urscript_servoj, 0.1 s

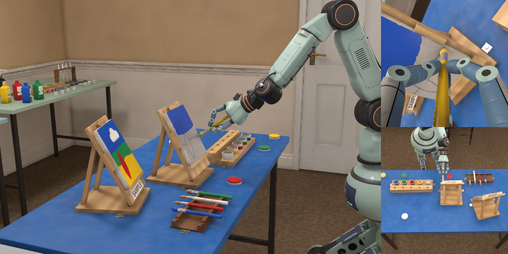R joints -12 8 124 -120 28 -43, 544 18 186, 78 -23 -58, -56 14 -81, 6, tips 0 -13 146, 10 5 145, -8 5 145. Torso joints 177. Base. Camera 427 1634 608, 12 -96 -25, -99 -12 -1
servoj([-0.2042, 0.1366, 2.1722, -2.0971, 0.4807, -0.7453])
rq_move(244)
set_thumb([0.000, -0.013, 0.146])
set_index([0.010, 0.005, 0.145])
set_middle([-0.008, 0.005, 0.145])
set_torso([0.177])
set_base([0.000, 0.000, 0.0000])

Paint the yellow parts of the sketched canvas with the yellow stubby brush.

servoj([-0.2002, 0.1451, 2.1661, -2.1049, 0.4790, -0.7391])
rq_move(255)
set_thumb([0.000, 0.005, 0.136])
set_index([-0.006, -0.009, 0.133])
set_middle([0.005, -0.007, 0.135])
